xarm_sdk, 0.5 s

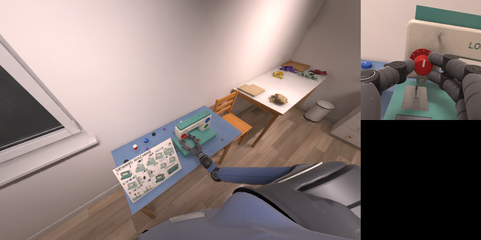R 681 -280 920, 97 26 1, 26 -96 8, 19, tips 0 -21 176, 15 21 178, -15 21 177. Base. Head -20 45. Camera 130 -36 1745, 66 -24 -71, -34 -94 0
arm.set_servo_cartesian([681.3, -280.0, 919.7, 83.8, -85.3, 111.1])
arm.set_gripper_position(106)
arm.move_thumb(0.0, -20.7, 175.9)
arm.move_index(15.2, 20.6, 177.7)
arm.move_middle(-15.2, 21.2, 177.3)
base.move(0.0, 0.0, 0.0)
head.move(-20.0, 44.9)

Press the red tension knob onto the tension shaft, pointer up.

arm.set_servo_cartesian([689.7, -277.2, 920.1, 84.2, -85.3, 110.8])
arm.set_gripper_position(24)
arm.move_thumb(0.0, 3.8, 164.9)
arm.move_index(15.2, -0.9, 169.2)
arm.move_middle(-15.2, 1.6, 169.8)
